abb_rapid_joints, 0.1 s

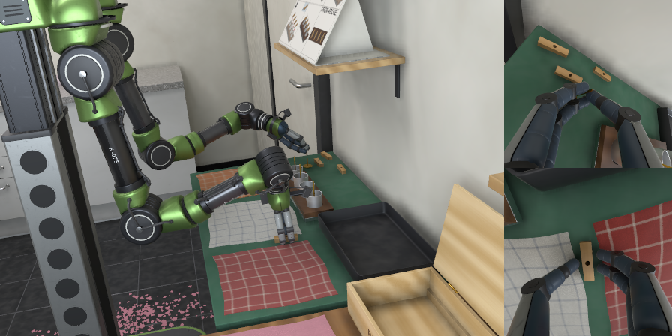R joints 9 2 112 42 -107 100, 479 -213 18, 8 -1 -100, -10 -100 0, 25, tips 0 -22 146, 12 21 146, -12 20 147. L joints 19 6 98 72 -69 73, 657 252 79, 73 -21 -65, 18 -86 48, 0, tips 0 6 145, 12 -7 147, -12 -3 147. Torso joints 568. Base. Camera 260 -1405 695, 12 92 -37, 98 -16 -10
T_ROB_R: MoveAbsJ [9.3,1.6,112.3,42.4,-106.7,99.9], vmax, fine, tool0;
T_ROB_R: g_MoveTo 25.1;
T_ROB_R: Set_thumb [0.0,-21.7,145.5];
T_ROB_R: Set_index [11.5,20.9,146.2];
T_ROB_R: Set_middle [-11.5,20.1,146.7];
T_ROB_L: MoveAbsJ [19.0,6.5,97.9,72.3,-69.2,73.0], vmax, fine, tool0;
T_ROB_L: g_MoveTo 0.0;
T_ROB_L: Set_thumb [0.0,5.7,145.3];
T_ROB_L: Set_index [11.5,-7.5,146.9];
T_ROB_L: Set_middle [-11.5,-2.9,146.5];
Set_torso [568.5];
Set_base [0.0,0.0,0.0];

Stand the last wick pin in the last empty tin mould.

T_ROB_R: MoveAbsJ [9.4,1.5,112.1,42.4,-106.4,99.6], vmax, fine, tool0;
T_ROB_R: Set_thumb [0.0,-22.2,145.9];
T_ROB_R: Set_index [11.5,21.0,146.2];
T_ROB_R: Set_middle [-11.5,22.1,146.7];
T_ROB_L: MoveAbsJ [19.0,6.7,99.3,71.9,-69.8,74.5], vmax, fine, tool0;
T_ROB_L: Set_thumb [0.0,1.3,144.2];
T_ROB_L: Set_index [11.5,-3.8,145.8];
T_ROB_L: Set_middle [-11.5,0.3,145.3];
Set_base [-0.1,-0.1,0.0];
